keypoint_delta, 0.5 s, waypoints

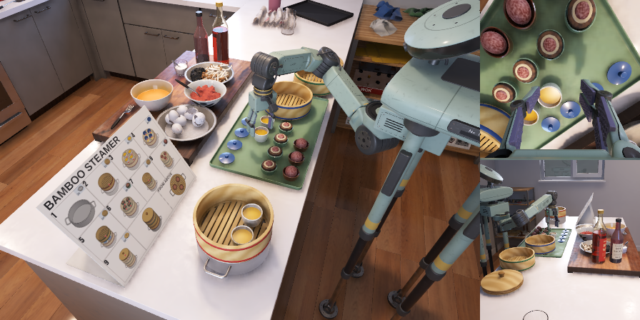R 79 717 941, 0 100 0, -90 0 -44, 70. Base. Camera 809, 0 68 73, 100 0 0

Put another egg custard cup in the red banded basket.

R506513540499500504501501500
